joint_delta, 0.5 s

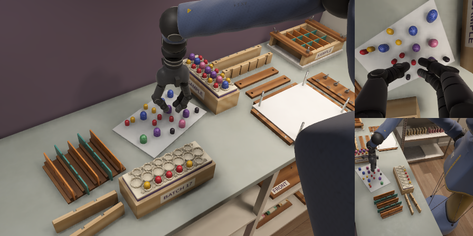R joints 120 4 -129 85 -56 33 -108, 842 60 75, -1 0 -100, 15 -99 0, 18, tips 0 -21 177, 15 19 178, -15 19 178. Torso joints 592. Camera -24 235 866, 70 -16 -69, -18 -98 4

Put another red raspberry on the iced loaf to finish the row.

R484498497499507484503499t500501500i500500500m500500500
